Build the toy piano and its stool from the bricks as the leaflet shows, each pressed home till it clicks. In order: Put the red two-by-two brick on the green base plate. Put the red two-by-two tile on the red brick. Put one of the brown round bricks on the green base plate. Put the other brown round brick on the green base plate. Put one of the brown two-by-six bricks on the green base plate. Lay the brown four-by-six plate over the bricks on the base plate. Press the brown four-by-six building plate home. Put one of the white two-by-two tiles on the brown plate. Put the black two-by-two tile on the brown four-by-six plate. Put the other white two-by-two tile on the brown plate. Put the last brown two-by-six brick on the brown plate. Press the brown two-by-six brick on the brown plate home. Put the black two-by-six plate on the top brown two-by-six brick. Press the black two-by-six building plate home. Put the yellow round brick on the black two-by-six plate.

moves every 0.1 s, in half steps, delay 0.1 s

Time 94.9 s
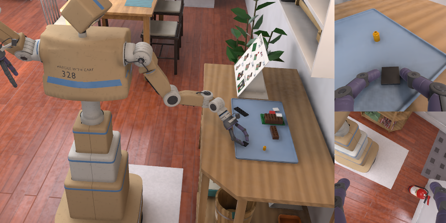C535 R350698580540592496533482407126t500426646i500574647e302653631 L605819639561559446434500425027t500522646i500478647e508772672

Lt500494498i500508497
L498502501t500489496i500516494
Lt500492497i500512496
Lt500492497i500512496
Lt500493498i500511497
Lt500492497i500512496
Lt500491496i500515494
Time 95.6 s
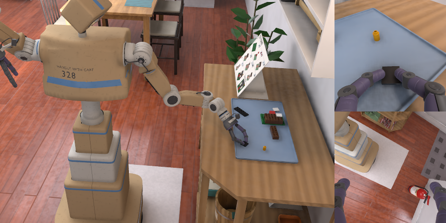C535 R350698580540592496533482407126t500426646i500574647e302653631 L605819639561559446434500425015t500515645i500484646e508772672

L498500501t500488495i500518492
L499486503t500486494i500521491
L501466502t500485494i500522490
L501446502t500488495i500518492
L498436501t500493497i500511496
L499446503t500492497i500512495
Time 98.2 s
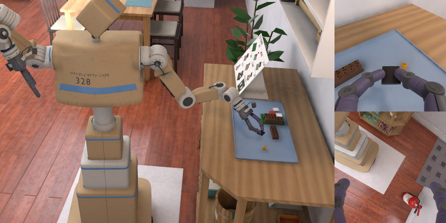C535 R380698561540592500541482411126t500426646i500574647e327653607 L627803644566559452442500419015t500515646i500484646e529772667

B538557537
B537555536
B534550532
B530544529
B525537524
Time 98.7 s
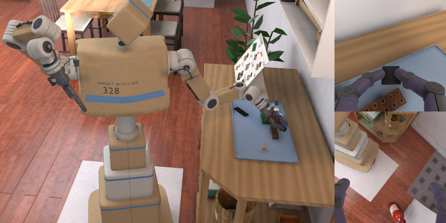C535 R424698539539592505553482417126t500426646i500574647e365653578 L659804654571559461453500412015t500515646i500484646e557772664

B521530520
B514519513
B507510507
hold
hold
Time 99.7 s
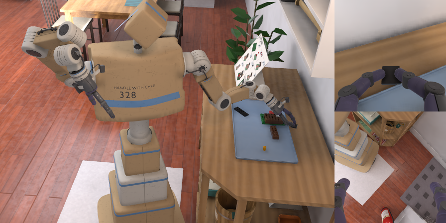C535 R445698531539592508558482420126t500426646i500574647e384653566 L672803660573559466458500409014t500515646i500484646e570772664

L496500502
hold
hold
L491492514500496500500
L481484531500490500500
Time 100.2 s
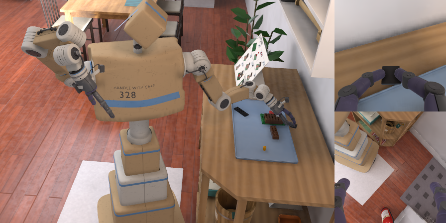C535 R445698531539592508558482420126t500426646i500574647e384653566 L671803661574559466458500409014t500515646i500484646e570772664

L468492555500484500500
L457506576500478500500
L450514588500472500500
L452518586500472500500t500492497i500512495
L452522586500472500500t500491496i500515494
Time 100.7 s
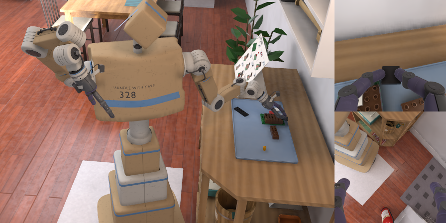C535 R445698531539592508558482420126t500426646i500574647e384653566 L662803678578559481476499403014t500515646i500484646e562775666

L456522582500474498500t500492497i500512495
L465522564500480498500t500493497i500511496
L474520545500486500500
L485512523
L494504508
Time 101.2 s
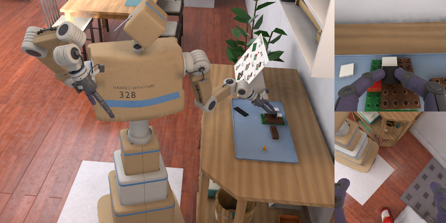C535 R445698531539592508558482420126t500426646i500574647e384653566 L653808695581559494494499400014t500515645i500484646e553777667

L498502502502498500500
hold
hold
hold
L500504498
L502508496498498500500
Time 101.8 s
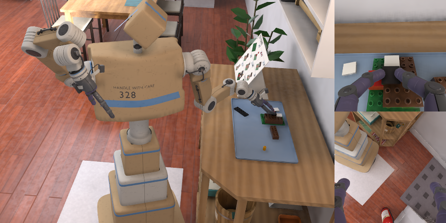C535 R445698531539592508558482420126t500426646i500574647e384653566 L653808696581559496495500400015t500515645i500484646e553778666

L500510498
L498508500
L498510502
L500512502
L498514500
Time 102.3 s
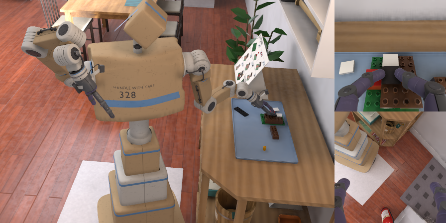C535 R445698531539592508558482420126t500426646i500574647e384653566 L653810695581559496496499400015t500515645i500484646e553778665

L498518500t500491497i500513495
L498522498t500489496i500516494
L498526498500500502500t500488495i500518492
L500528498t500486494i500521491
L500526498t500485493i500523489
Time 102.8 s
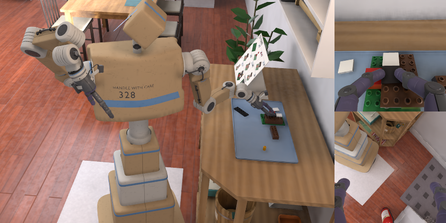C535 R444698531539592508558482420126t500426646i500574647e384653566 L653811695582558497496500400014t500515645i500484646e552778665

Lt500484493i500525488
L502504502500500502500
hold
hold
hold
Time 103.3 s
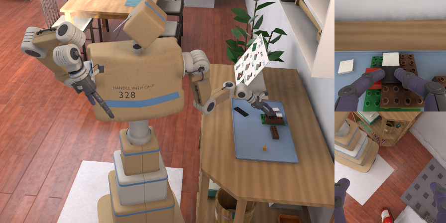C535 R445698531539592508558482420126t500426646i500574647e384653566 L653811695582558497496500400014t500515645i500484646e552778665

L498506500
hold
L498504500498500502500t500486494i500523490
L498502500t500494497i500512495
L498500502t500504500i500499499
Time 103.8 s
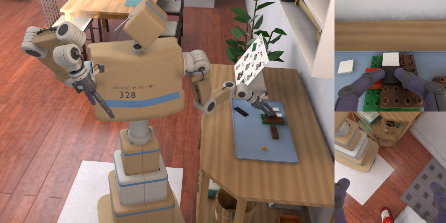C535 R445698531539592508558482420126t500426646i500574647e384653566 L653811695581558497496500400014t500515645i500484646e552778665

Lt500508501i500493500
L500490504t500509501i500492501
L505474512500498502500t500508501
L513474533500494504500t500503500i500498500
L527494565500488506500t500499500
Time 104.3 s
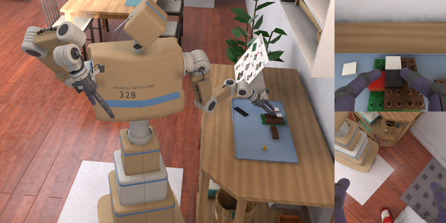C535 R445698531539592508558482420126t500426646i500574647e384653566 L654808697581559497497500400031t500525646i500477647e553778666

L536520587498482508500
L538536594500480508500
L532540581500482508500
L523538559500486506500
L512528536502492504500
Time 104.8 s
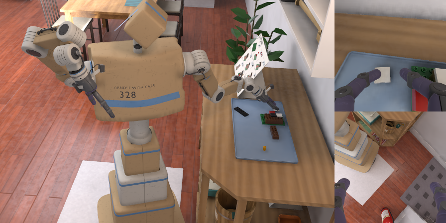C535 R445698531539592508558482420126t500426646i500574647e384653566 L663814717576565508511499401029t500523646i500477646e564769677

L503516518502496502500
hold
hold
hold
hold
hold
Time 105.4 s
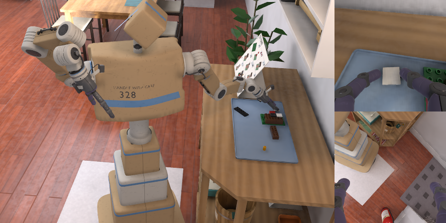C535 R445698531539592508558482420126t500426646i500574647e384653566 L664817721575565510514500401029t500523646i500477646e567767680

L500502500
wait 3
L500502500500500498500t500504500i500496500
L500504500
L500510500500500498500
L498514500
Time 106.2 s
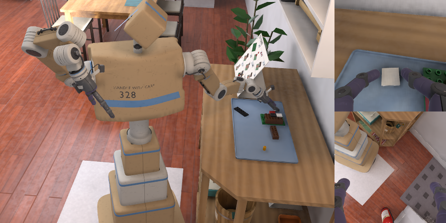C535 R445698531539592508558482420126t500426646i500574647e384653566 L664817720575565510514500401035t500526646i500475646e567767679

L498510500
L498506502
hold
hold
hold
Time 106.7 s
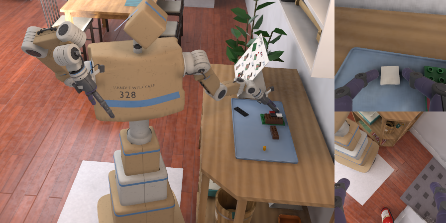C535 R445698531539592508558482420126t500426646i500574647e384653566 L664819720576564510514500401037t500527646i500474646e567767679

Lt500488500i500511500
hold
Lt500488500i500512500
Lt500499500i500501500
Lt500493497i500510496
Lt500491496i500513495
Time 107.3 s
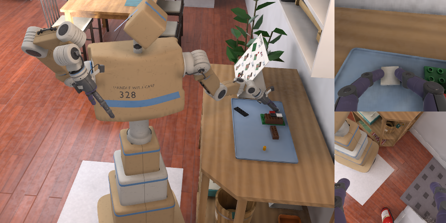C535 R445698531539592508558482420126t500426646i500574647e384653566 L664819720576564510514500401016t500515646i500483647e567767679

Lt500491497i500513495
Lt500490497i500514495
Lt500490496i500516494
Lt500489496i500517494
Lt500488495i500519493
hold
Lt500486494i500521491
Li500522490
Lt500485493i500523489
L498494498t500484493i500524489
L494478494500502500500t500483492i500526488
L483462481500506500500t500485493i500523490
L466456459500510500500t500490496i500515494
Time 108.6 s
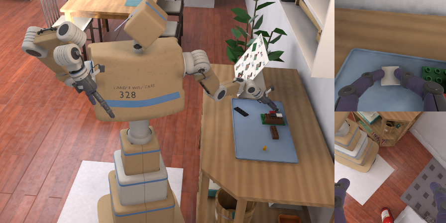C535 R445698531539592508558482420126t500426646i500574647e384653566 L664817719576565510513500401014t500514646i500483647e566768679

L453460442500514500500t500488495i500518492
L447468432498516500500t500487494i500521491
L447476432498518500500t500485493i500523490
L447484434498518500500t500483492i500525488
L455496444498516500500i500526487e464510494
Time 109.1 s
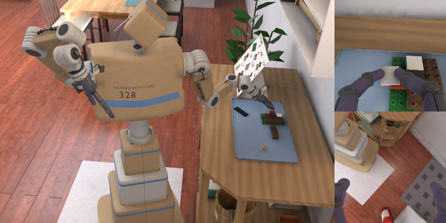C535 R445698531539592508558482420126t500426646i500574647e384653566 L653807704576565501502500400014t500514646i500483647e556775671

L470512461498510502500e468506503
L485518481498506500500
Lt500485494i500523490
Lt500490496i500516494
L498502502500502500500t500492497i500513495
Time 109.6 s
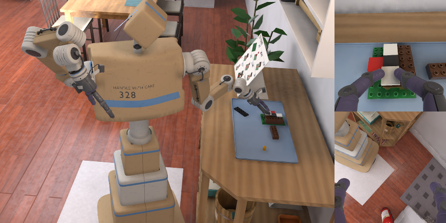C535 R445698531539592508558482420126t500426646i500574647e384653566 L646808695576565495494499400014t500514646i500483647e549777669

hold
hold
L498502500
L498506500
L498508500
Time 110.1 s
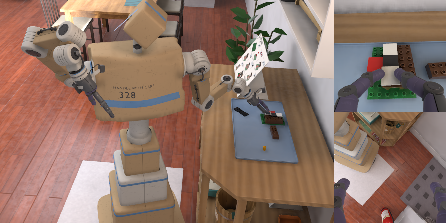C535 R445698531539592508558482420126t500426646i500574647e384653566 L646808695576565495494499400014t500514646i500483647e549777669

L498508500
L498508500
L498510502
L498512500t500491496i500514494
L498516500t500489495i500517493
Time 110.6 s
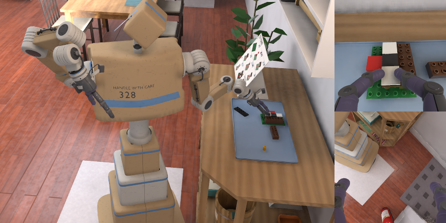C535 R444698531539592508558482420126t500426646i500574647e384653566 L646810695576565495493500400014t500514646i500483647e549777669

L498520500t500487495i500519492
L498522500t500485494i500522491
L498526498t500484493i500524489
L498530498t500482492i500526488
L502504502500500502500
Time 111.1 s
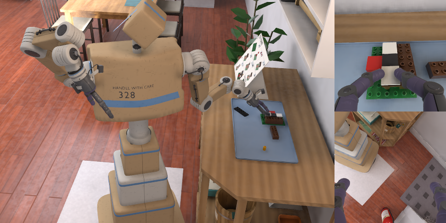C535 R444699531539592508558482420126t500426646i500574647e384653566 L646810695577564495494500400014t500514646i500483647e549778668

L500504502498500504500
hold
hold
hold
hold
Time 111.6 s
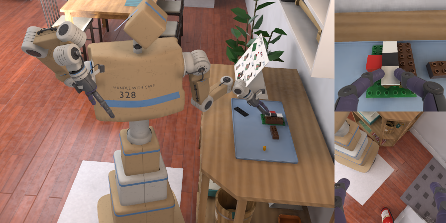C535 R445698531539592508558482420126t500426646i500574647e384653566 L646810695576565495494499400014t500514646i500483647e549778669

L498502502t500487494i500520491
L498498502500500502500t500492497i500513495
L498494502
hold
L500500502
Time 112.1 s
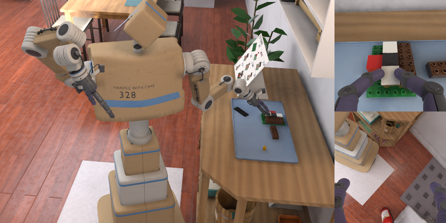C535 R445698531539592508558482420126t500426646i500574647e384653566 L646809695575566495494499400014t500514646i500483647e549777669

hold
L500506502
L498510502
L498512500
L496512500
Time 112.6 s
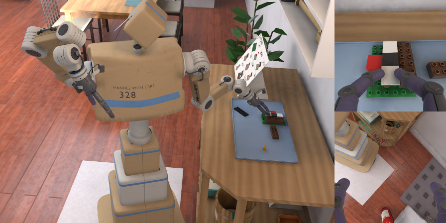C535 R445698531539592508558482420126t500426646i500574647e384653566 L646810695575565495494499400014t500514646i500483647e549777669

L496514500t500490496i500516494
L498518498t500488495i500519492
L498520498t500486494i500521491
L498520498t500484493i500524489
L496522498t500483492i500526488
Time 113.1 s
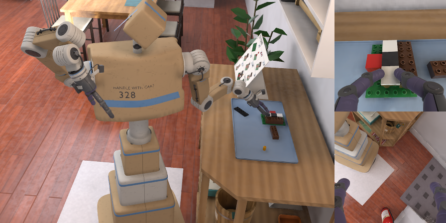C535 R444698531539592508558482420126t500426646i500574647e384653566 L646811695576565495494500400014t500514646i500483647e549778669

L496526496
L496528496
L500504502500500502500t500483492
hold
hold
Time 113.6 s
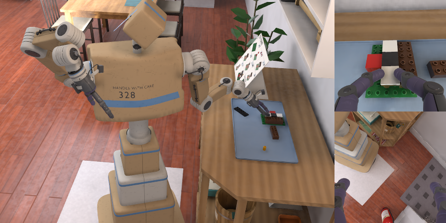C535 R444699531539592508558482420126t500426646i500574647e384653566 L646811695576565496494500400014t500514646i500483647e548778668

hold
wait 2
L498502500498500502500t500486494i500524490
L498500500t500508503i500500501
L498498500t500537505i500465504
L500496498t500549502i500449500
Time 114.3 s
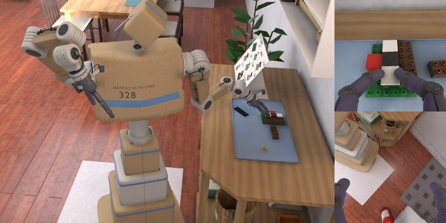C535 R445698531539592508558482420126t500426646i500574647e384653566 L646811695576565495494499400014t500515646i500484647e549778669

L501492484500500502500t500547496i500452497
L502486464t500525495i500474495
L503484440500500504500
L505484422500500506500
L506488408500500508500
